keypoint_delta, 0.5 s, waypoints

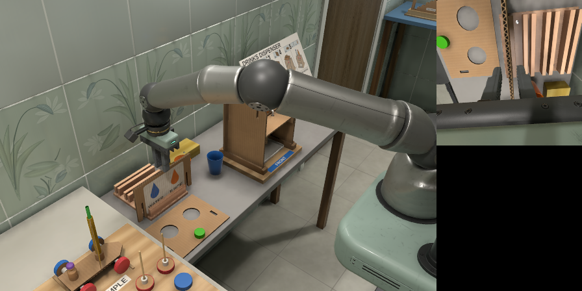R -165 724 926, 0 100 0, -77 0 64, 22. Base. Camera 881, 0 58 82, 100 0 0

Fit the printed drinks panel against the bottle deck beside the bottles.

R500529501500500499500500499 B500500500
